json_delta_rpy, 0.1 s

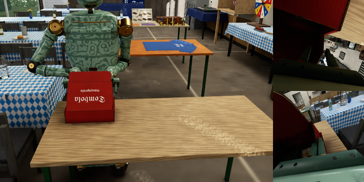R 397 -137 925, 96 -5 -28, -7 -100 -6, 2. L 396 128 924, 96 2 -29, -4 100 -6, 46. Base. Camera 1895 153 1582, -91 8 -40, 9 100 0

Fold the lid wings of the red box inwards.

{"right": {"grip": 0.00}, "left": {"position": {"x": -13.2, "y": 3.2, "z": 2.2}, "rotation": {"roll": 1.2, "pitch": 1.4, "yaw": -4.6}}}
